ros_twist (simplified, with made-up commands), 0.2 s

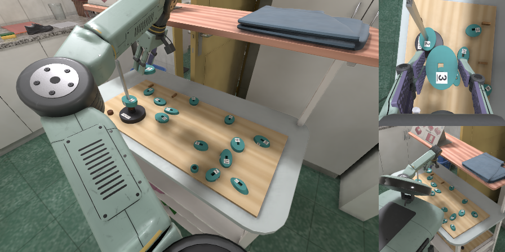R 801 318 268, 16 44 -88, 95 -30 3, 54. Base. Head 13 44. Camera 236 19 538, 70 16 -69, 22 -97 0

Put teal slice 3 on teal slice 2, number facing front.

twist: {linear: {x: 0.043, y: 0.162, z: 0.146}, angular: {x: 0.02, y: 0.07, z: -0.14}}
gripper: {position: 0.047}
cmd_vel: {linear: {x: 0.000, y: 0.000}, angular: {z: 0.00}}
head: {pan: 0.00, tilt: 0.00}
